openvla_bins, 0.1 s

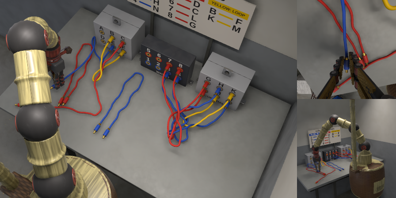R -417 -76 1629, -10 56 83, 73 60 -32, 15. Base. Camera 1450, 2 -50 -87

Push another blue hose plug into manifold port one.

129 119 111 120 122 133 1 128 128 128
